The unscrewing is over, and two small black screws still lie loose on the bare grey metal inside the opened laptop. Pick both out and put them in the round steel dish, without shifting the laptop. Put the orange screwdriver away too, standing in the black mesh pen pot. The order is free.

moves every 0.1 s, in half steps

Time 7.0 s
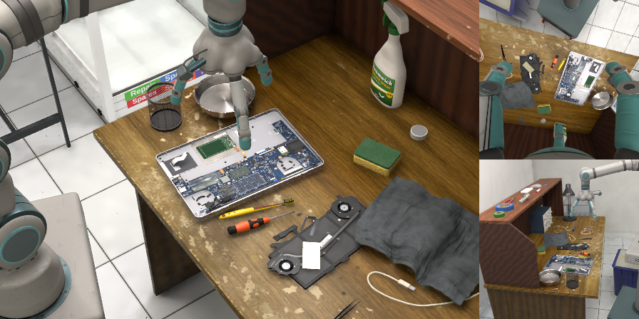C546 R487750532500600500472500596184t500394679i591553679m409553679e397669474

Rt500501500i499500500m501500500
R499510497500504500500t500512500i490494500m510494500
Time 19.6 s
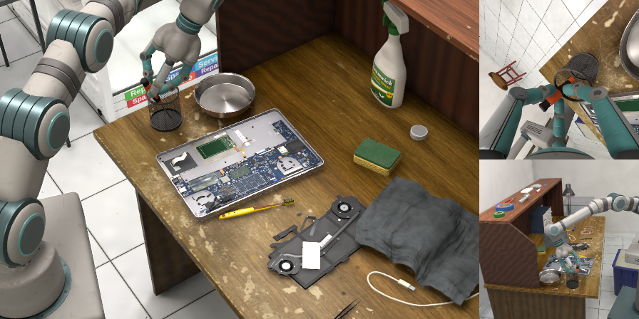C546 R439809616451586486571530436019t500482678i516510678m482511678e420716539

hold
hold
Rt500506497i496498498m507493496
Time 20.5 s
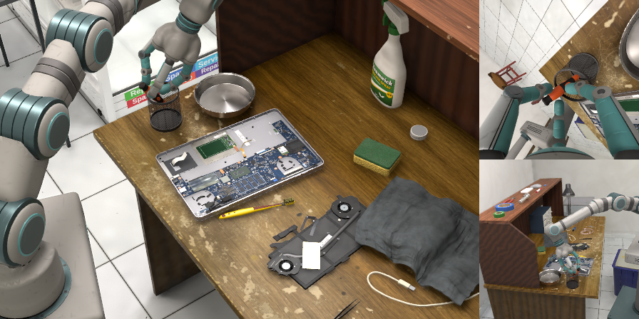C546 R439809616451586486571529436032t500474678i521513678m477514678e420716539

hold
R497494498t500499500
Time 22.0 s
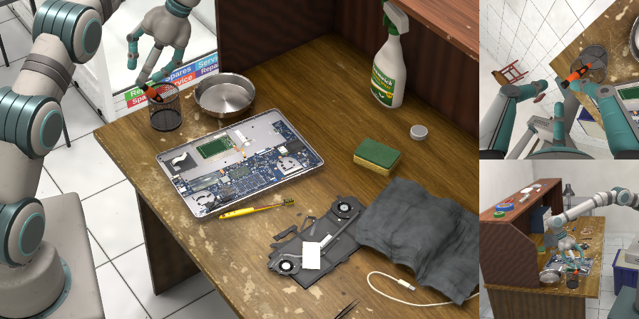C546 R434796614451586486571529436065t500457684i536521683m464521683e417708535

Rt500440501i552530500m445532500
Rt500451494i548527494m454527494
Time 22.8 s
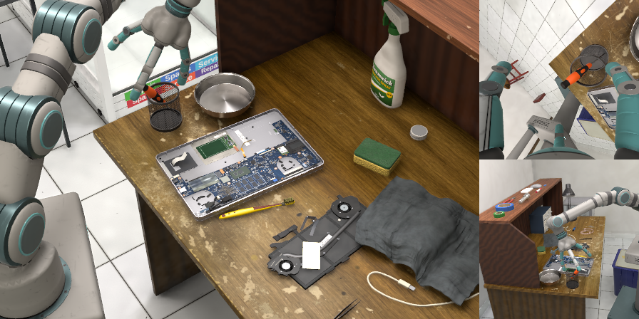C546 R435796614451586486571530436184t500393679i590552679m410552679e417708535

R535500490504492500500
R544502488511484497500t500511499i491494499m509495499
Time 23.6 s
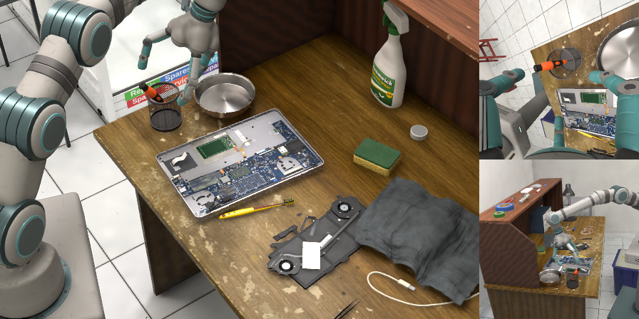C546 R454798609461592490590536476131t500419679i562536679m436537679e422707532

R541502488516470493500t500508500i489494500m510494500
R543500489516468493500t500509500i489494500m510494500
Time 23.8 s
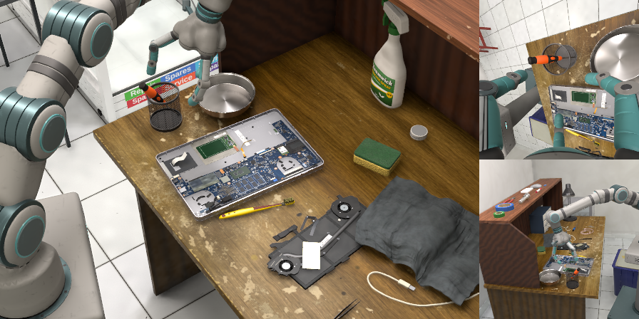C546 R459798608465593491593534489118t500424679i555532679m442533679e422706531

R541502488515468494500t500509500i490494500m510494500
R541506488513470493500t500509500i490494500m511494500
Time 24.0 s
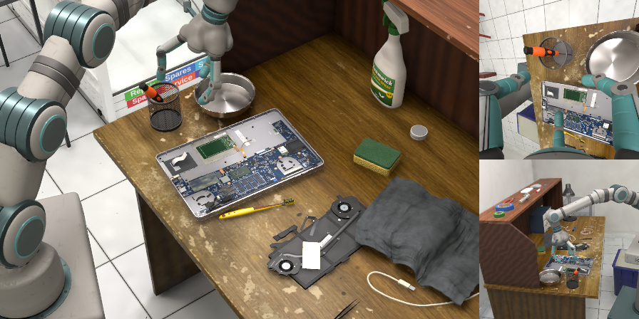C546 R464798606468594492594533503104t500430679i549529679m449529679e423706530

R541506488514470492500t500510500i490494500m511494500
R541508488514468492500t500512500i490494496m511494499
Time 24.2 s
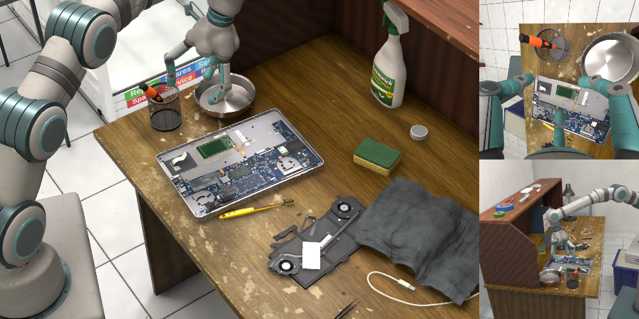C546 R468799605471596494594529516090t500437679i543525679m455526679e424705529

R540508490514468492500t500512500i490494491m511494493
R538512489511468492500t500512500i489494486m510494488
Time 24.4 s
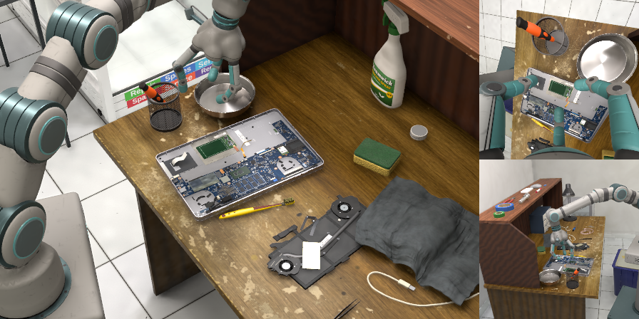C546 R473800604475597495592526529072t500445679i535521672m463521674e425705528

R538514489511468492500t500512498i489494486m511494484
R535520490511468492500t500512493i490494492m510494489
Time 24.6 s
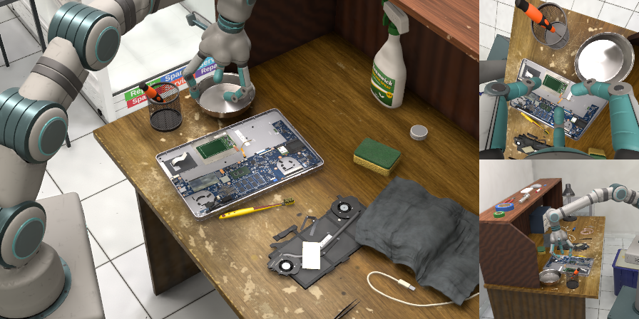C546 R476802603477597496589523539060t500451678i530517664m469518666e426705527

R535522490509468491500t500511489i491495496m509495494
R534524489509468491500t500511487i489493499m508495499
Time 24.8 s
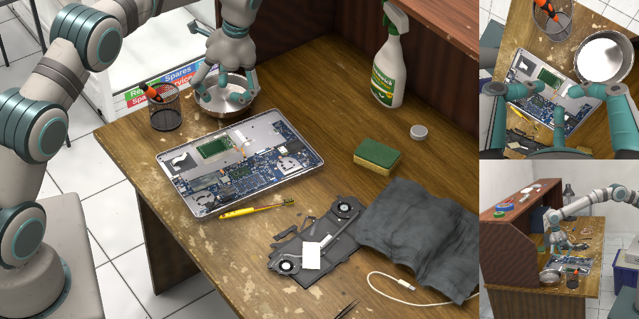C546 R481805602481598497583517553043t500461669i523513661m476514661e427705527

R530526492510466490500t500512489i489494499m511494499
R529530493510466490500t500510494i496497500m510494500
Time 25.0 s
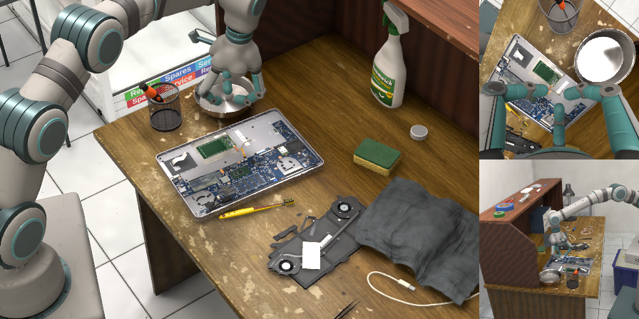C546 R485808601485599499575512565027t500469662i516509661m482511661e427705526

R527534492508468490500t500507498i496497500m505497500
R527548492507470492500t500505499m503498500
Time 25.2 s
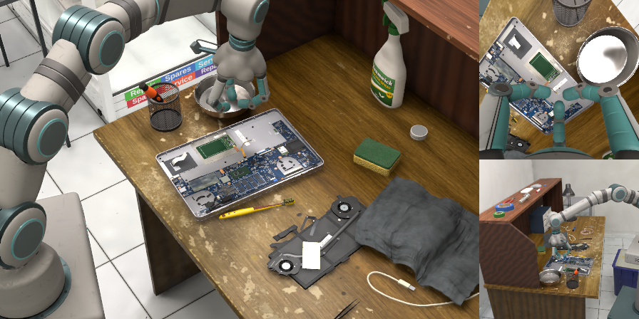C546 R488812600488599500567508574021t500473661i515508661m485509661e428706526

R527558492507474492500t500504500
R524570493504484493500t500506500i499500500
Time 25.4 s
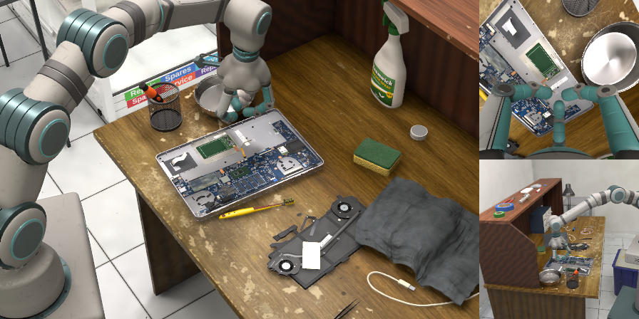C546 R491820599491600501560505580017t500476661i514507661m486508661e429708527

R519566495t500506500
R512552495t500506500
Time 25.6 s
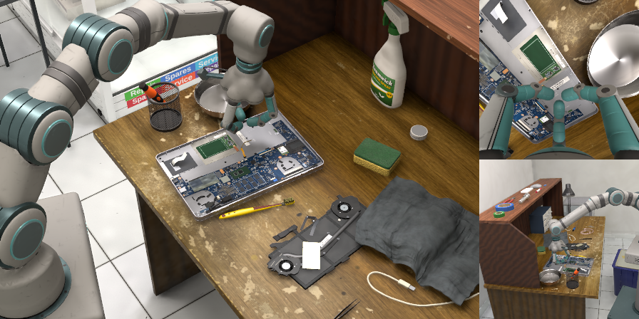C546 R493827599491600501560505580014t500480661i513508661m486508661e431712528

R507530499t500505500
R503516499t500502498i496498497m504498497
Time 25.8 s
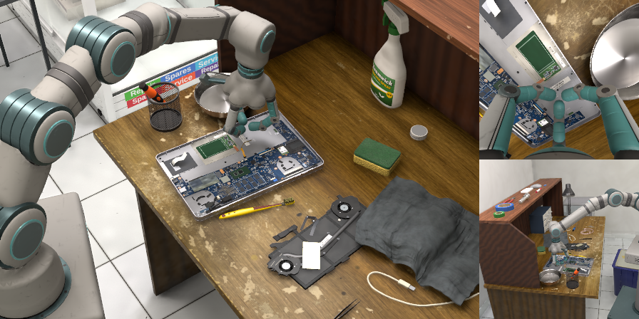C546 R493830599491600501560504580012t500484661i513508661m486508661e432714529

R500508500500500500500t500501500i499500500m501500500
R500504500t500501500i501500500
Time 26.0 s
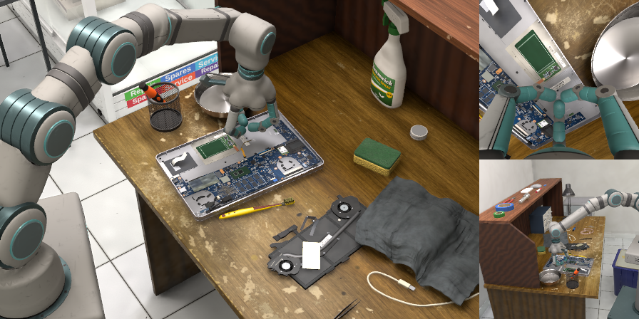C546 R493831599491600501560504580009t500484660i512507660m488507660e432714529

Ri502501501
hold
Rm499500500
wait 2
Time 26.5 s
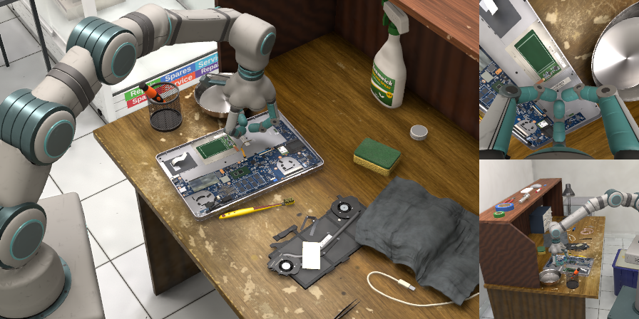C546 R493831599491600501560504580011t500485661i513508661m487507661e432714529

R502514501500508500500
R503528499500516500500
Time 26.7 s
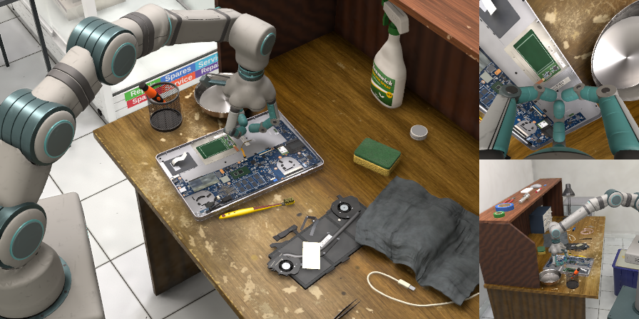C546 R494832599492600501562504579011t500485661i513508661m487507661e432715529

R501530498
R500520500
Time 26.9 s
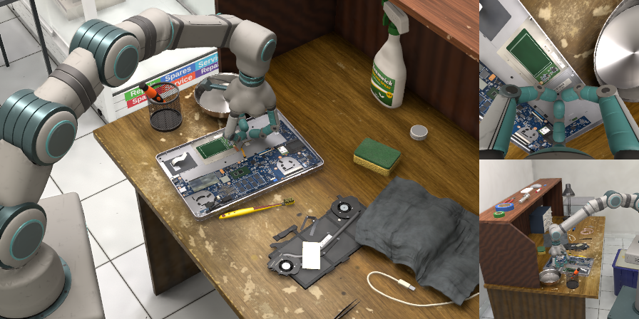C546 R494835598491600501565505576011t500485661i513508661m487507661e433716530

R500516500
R500512500
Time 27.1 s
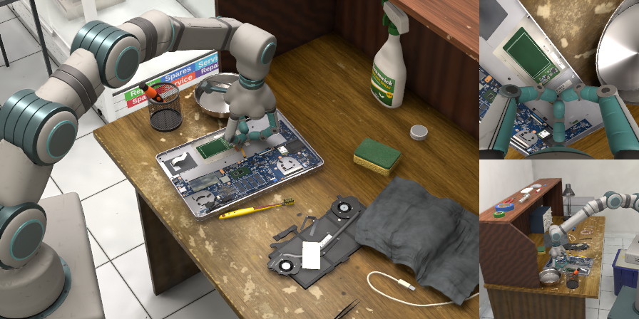C546 R494837598491600501565504576011t500485661i513508661m487507660e433717530

hold
hold
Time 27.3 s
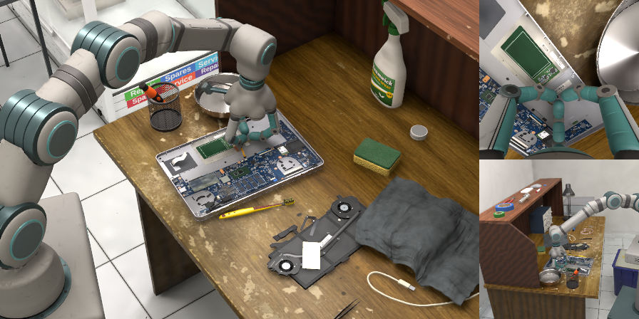C546 R494838599492600502565504576010t500485661i513508661m487506660e433718530

R498504499
Rm499502502
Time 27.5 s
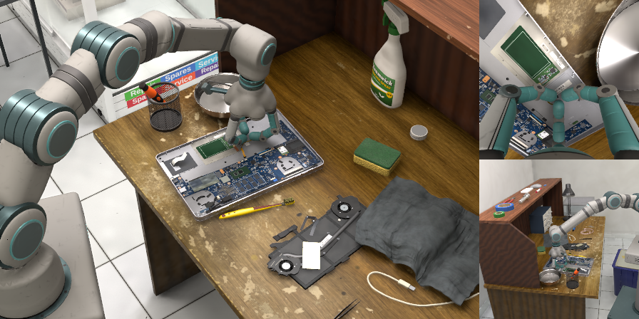C546 R494838599492600502565504576010t500485661i513508661m487506659e433717530

hold
Rt500505500i496498500m503500502
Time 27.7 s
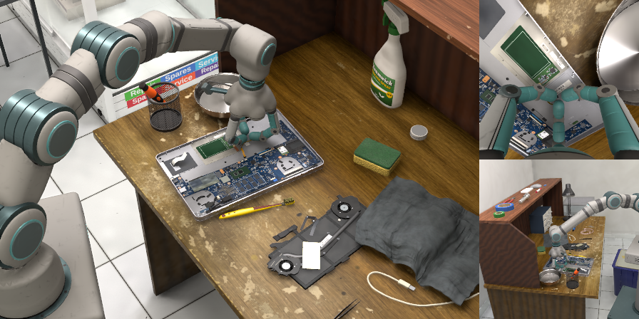C546 R494838599492600502565504576010t500485661i513508661m487506659e433717530

Rm503499501
Rt500505500i496497500m503499501
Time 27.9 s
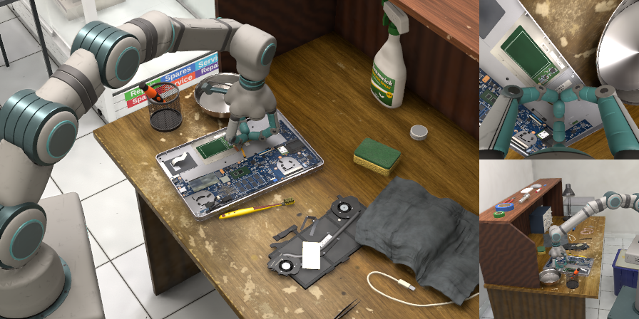C546 R494838599492600502565504576004t500489661i511506661m490506660e433717530

Rt500505500i496497500m503498501
Ri496498500m503498501
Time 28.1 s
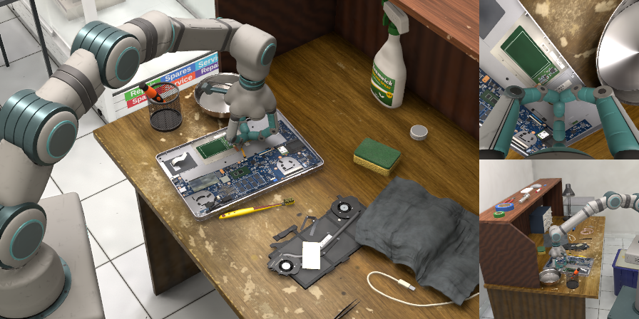C546 R494837599492600502565504576001t500491661i509505661m491505660e433717530

R498504499t500504500i496498500m504498501
Rt500504497i495497496m504498497
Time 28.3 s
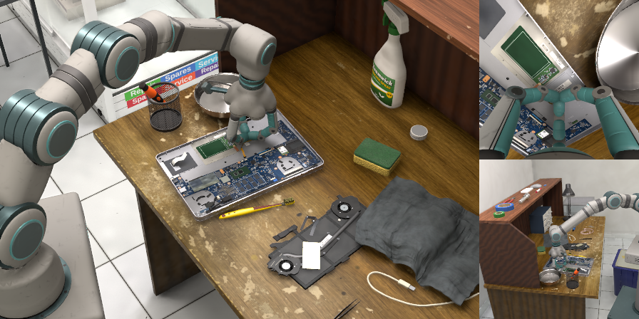C546 R494837599492600502565504576000t500491662i509505662m492505661e433717530

Rt500509493i488493490m510494491
Rt500514488i481489482m516491484
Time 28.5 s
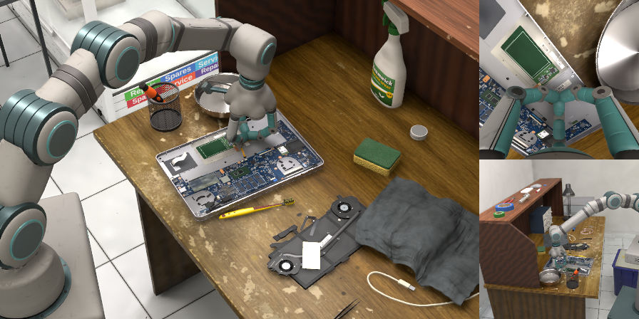C546 R494837599492600502565504576000t500492661i509505662m493504661e433717530

Rt500515488i480489481m518490483
Ri481489482
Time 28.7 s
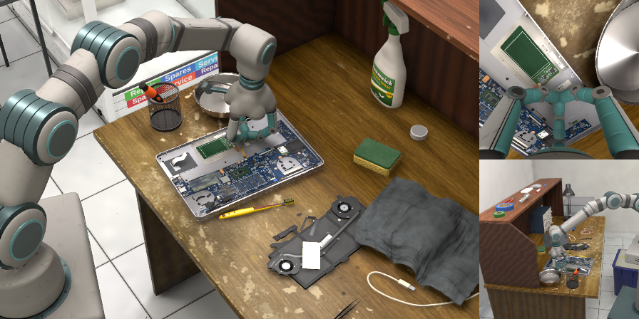C546 R494837599492600502565504576000t500493661i508504661m493504660e433717530

hold
hold
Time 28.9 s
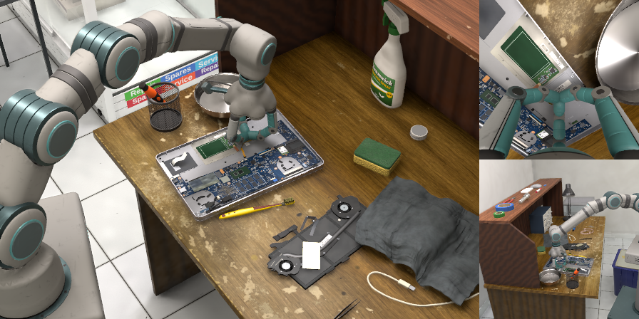C546 R494837599492600502565504576000t500493661i508504661m493504660e433717530

R499498497
R499488497
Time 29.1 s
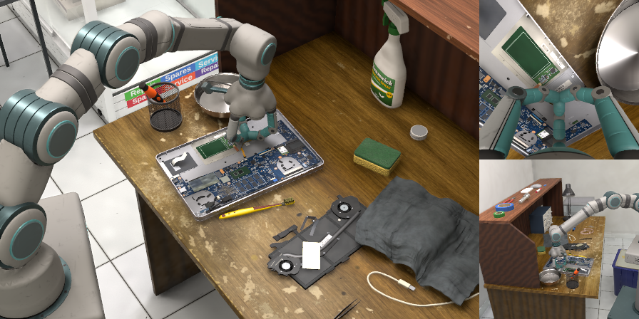C546 R494837598492600502565504576000t500493661i508504662m493505660e433717530

R500468500i481489481
R499450506
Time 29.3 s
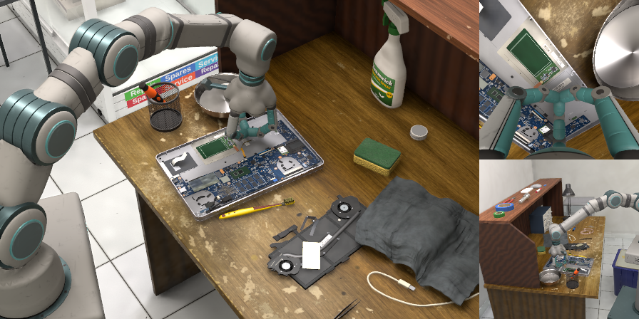C546 R494833599492600502565504576000t500493661i508504662m493505660e433716529

R489446524501498498500
R479456546499494497500
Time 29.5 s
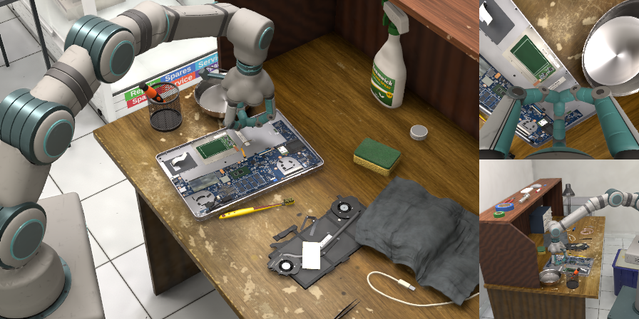C546 R492827602493600502564503577000t500493661i508504662m493505660e431713529

R473474565498490495500
R468492574498488495500
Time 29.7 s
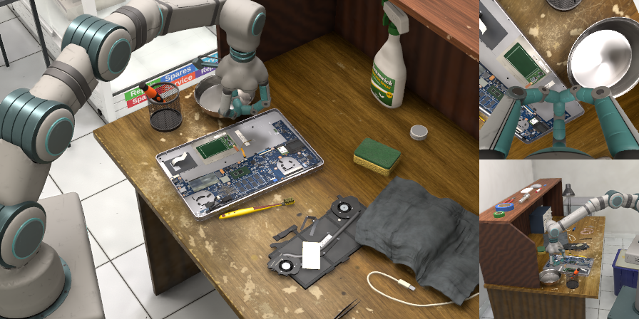C546 R489825610495600501561502579000t500493661i508504662m493505660e429715532

R466500577498486495500
R468502578499486493500
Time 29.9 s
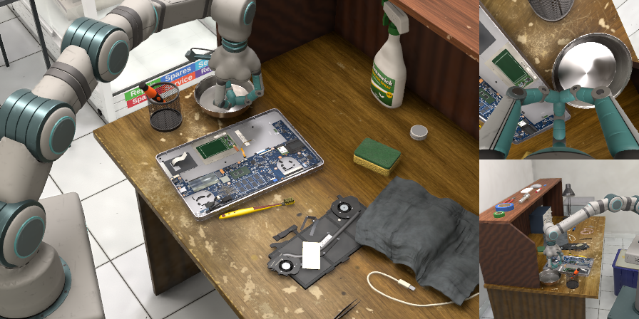C546 R486825619497600500557502582000t500493661i508504662m493505660e427719536

R469506572501488494500
R472510562500492496500
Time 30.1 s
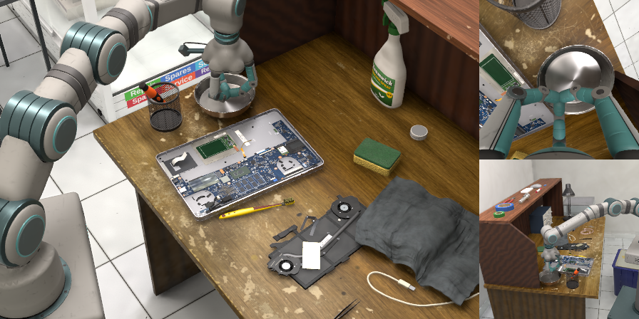C546 R482826626499600500553501585000t500493661i508504662m493505660e425725541

R482508545502494497500
R489506528
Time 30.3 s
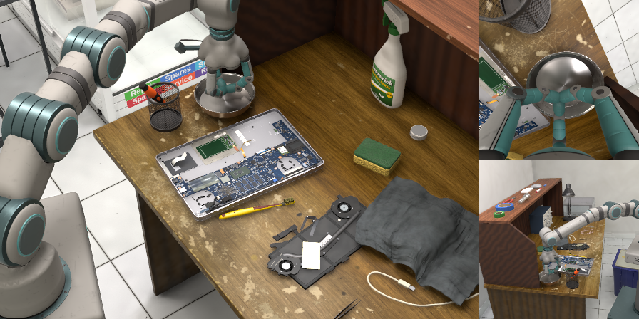C546 R481827631500600500552500586000t500493661i508504662m493505660e424729544

R495502513
hold
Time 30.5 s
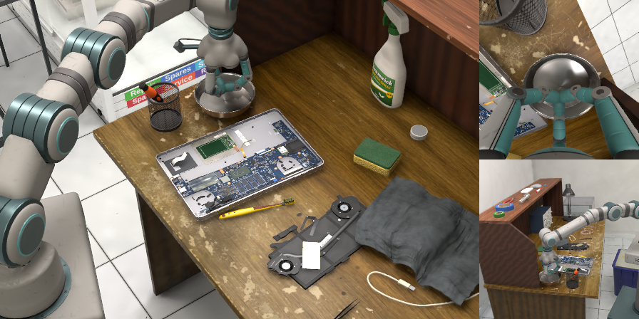C546 R480827632500600500552500586000t500493661i508504662m493505660e424731544

R500498500
hold
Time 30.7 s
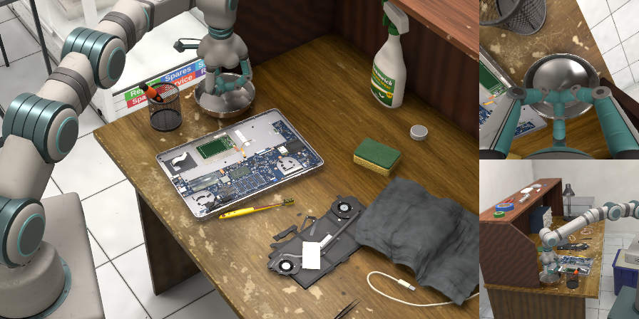C546 R480827632500600500552500586000t500493661i508504662m493505660e424730544

hold
hold
R500512500
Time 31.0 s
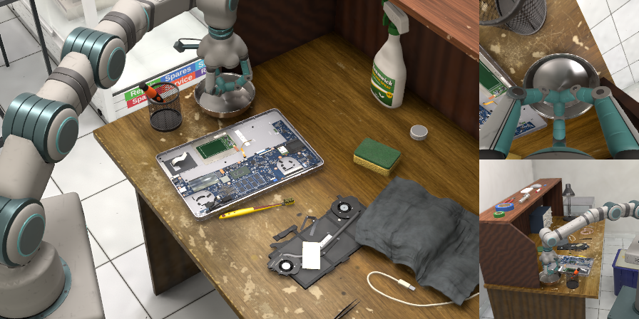C546 R480827632500600501552499586000t500493661i508504662m493505660e424730544

R500526500
R500536500
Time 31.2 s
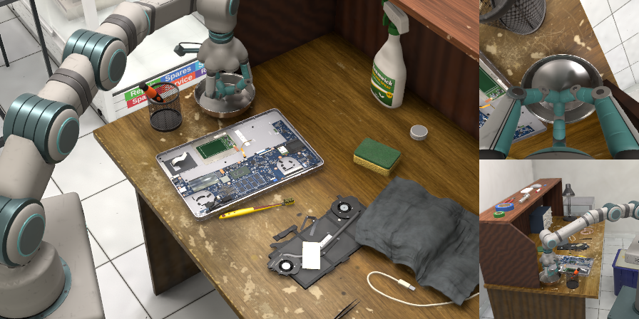C546 R480830632500600500552500586000t500493661i508504662m493505660e424732545

R502534501
R500528500
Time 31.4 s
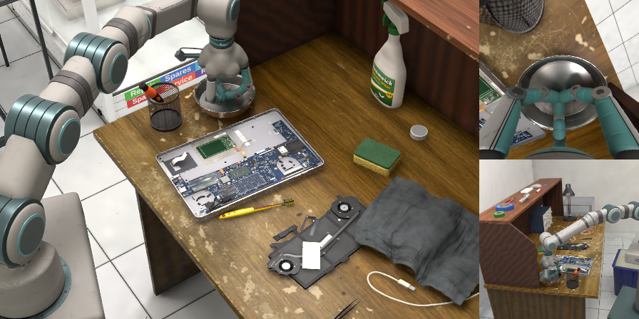C546 R480835632500600500552500586000t500493661i508504662m493505660e424734545

R500514500500500500500
R500506500
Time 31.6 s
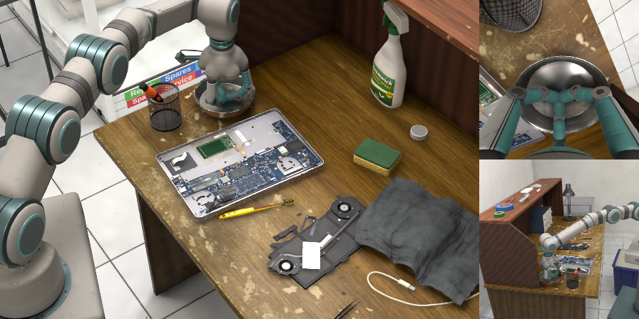C546 R480836632500600500552500586000t500493661i508504662m493505660e424735546

hold
hold
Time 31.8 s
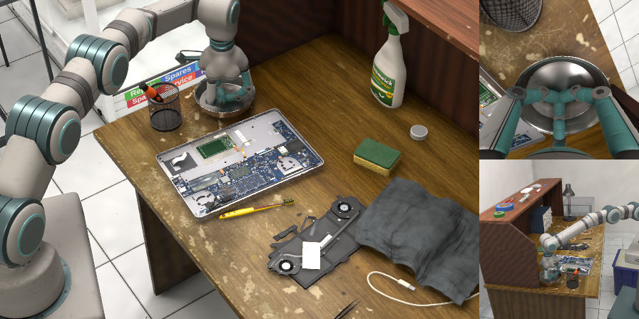C546 R480836632500600500552500586000t500493661i508504662m493505660e424735546

hold
Rt500507494i490494491m510494492
Rt500499500i499500500m501500500
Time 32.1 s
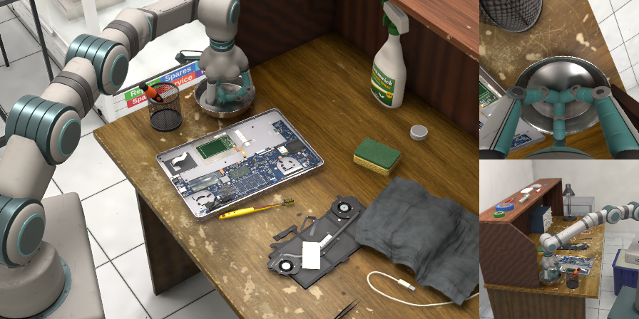C546 R480836632500600500552500586000t500493661i508504662m493504661e424735546

Rt500494500i504502500m496502500
Rt500493500i506504500m495503500
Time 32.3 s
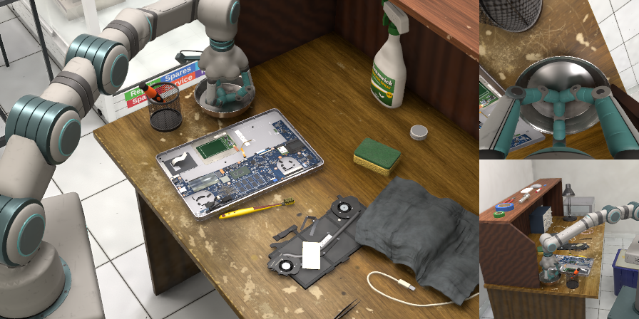C546 R480836632500600500552500586001t500490661i509505662m491505661e424735546

Ri504503499m496502500
hold
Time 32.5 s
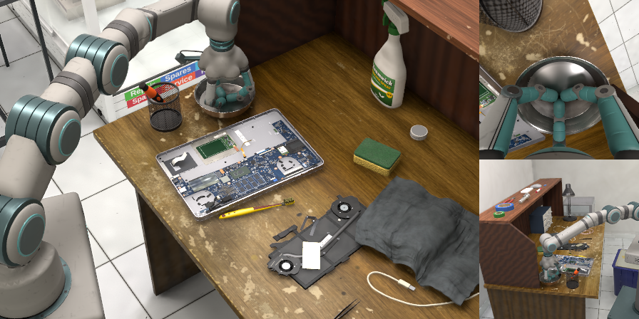C546 R480836632500600500552500586008t500486661i513507661m488507661e424735546

Rt500499500
hold
R500490500
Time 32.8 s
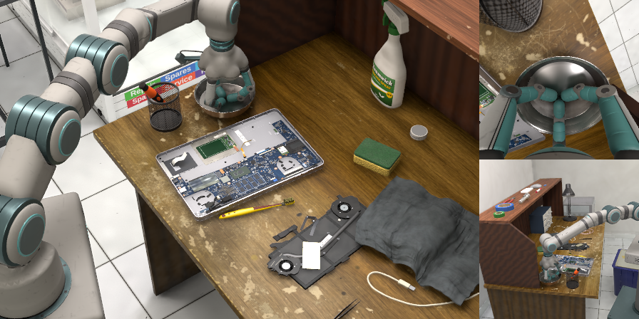C546 R480836632500600500552500586010t500485661i513508661m487507661e424735546

R500474500
R502460497500494500500
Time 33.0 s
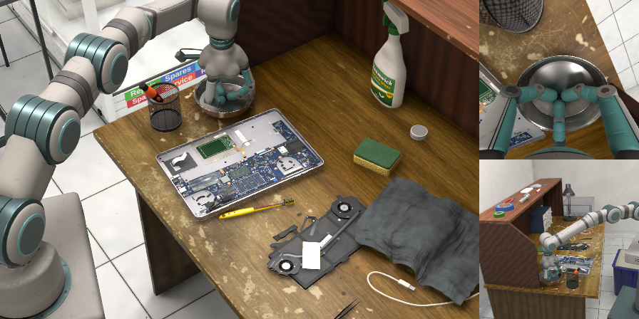C546 R480834632500600500552500586010t500485661i513508661m487507661e424734545

R504452493502484501500
R510456487503474502500
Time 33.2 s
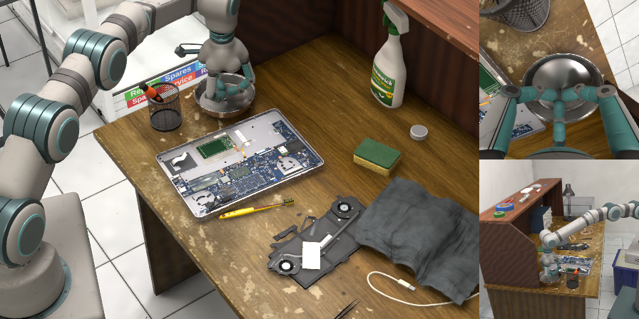C546 R481828631500600501546499589010t500485661i513508661m487507661e424730544

R517474477503468502500
R520488472502466501500
